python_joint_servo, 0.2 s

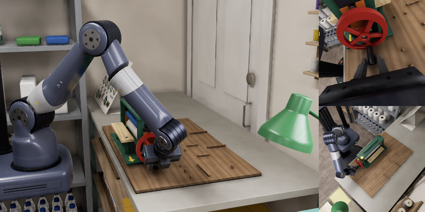R joints 39 52 83 34 79 -146, 434 -149 914, 0 71 -71, 100 0 0, 29. Torso joints 531. Base. Camera 111 -1284 1415, 28 93 -25, 96 -29 -1
arm.servo_j([0.687, 0.911, 1.456, 0.592, 1.379, -2.557])
arm.gripper.move(0.029)
torso.move(0.531)
base.move(0.000, 0.000, 0.000)

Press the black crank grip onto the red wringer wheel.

arm.servo_j([0.705, 0.899, 1.424, 0.576, 1.422, -2.544])
